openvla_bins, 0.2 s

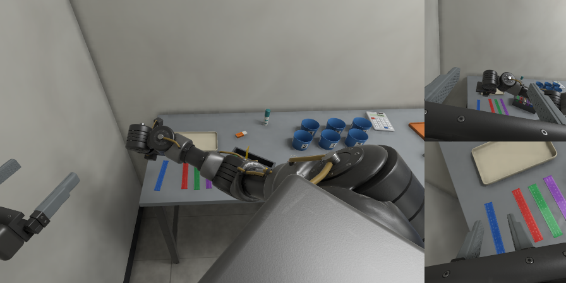R -200 44 871, 9 25 96, 99 10 -11, 40. L -289 55 374, 24 -63 74, 97 17 -17, 110. Camera 780, 0 -71 -70

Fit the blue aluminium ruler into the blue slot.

119 144 146 127 125 125 92 128 128 128 128 128 128 255
